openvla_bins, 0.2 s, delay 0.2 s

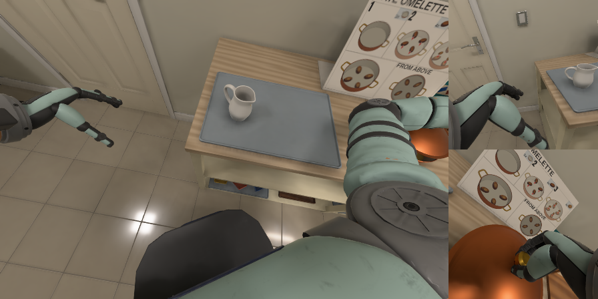R 638 -83 456, -10 40 91, 41 -82 40, 13, tips 13 25 104, 19 51 105, 5 50 105. L -231 -59 308, 48 30 82, 14 90 -40, 81, tips 13 10 103, 18 -89 104, 3 -89 105. Base. Camera 423, 10 -42 -90

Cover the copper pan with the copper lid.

128 129 128 128 128 128 2 128 128 128 128 128 128 128 128 128 128 128 128 128 128 128 255 128 128 128 128 128 128 128 128 128 128 128 128
